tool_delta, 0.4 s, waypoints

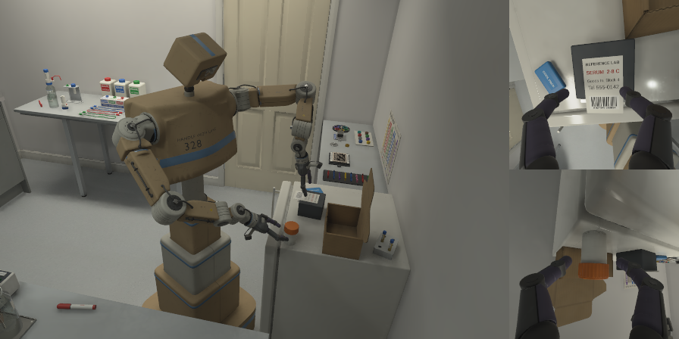R 144 929 1123, 80 55 25, -29 -1 96, 69, tips 0 -43 146, 0 43 147. L 279 871 1380, 27 96 4, -32 12 -94, 78, tips 0 48 146, 0 -47 146. Base. Camera 991, 2 49 87, 100 -4 0

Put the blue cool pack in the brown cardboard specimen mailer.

R500500500500500500499t500500500i500500500 L498384523505514453500t500501500i500500500 B500500500
